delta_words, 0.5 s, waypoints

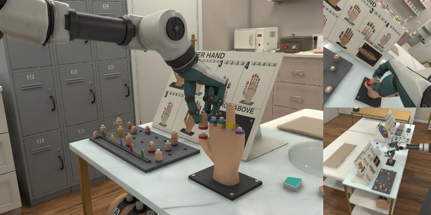R 84 191 667, 0 100 0, 83 0 55, 13, tips 15 33 124, 24 60 125, 7 62 125, -10 43 56, -22 42 51. Base. Camera 331, -1 24 97, 100 5 0

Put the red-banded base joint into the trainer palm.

R down 11 away 1 close 13t502514496i499493498m500493497r500499500l500500500 B500500500
